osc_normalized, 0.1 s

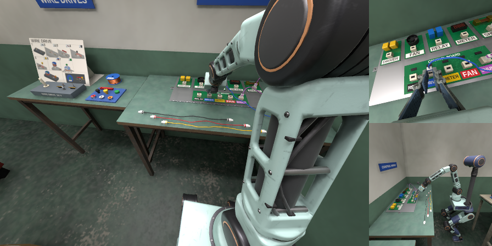R 648 92 892, 67 1 -74, 2 -100 1, 15. Base. Camera -1 147 1287, 68 11 -73, 16 -99 0

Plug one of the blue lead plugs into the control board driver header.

[0.000, 0.000, 0.000, 0.000, 0.000, 0.000, 1.00, 0.000, 0.000, 0.000]
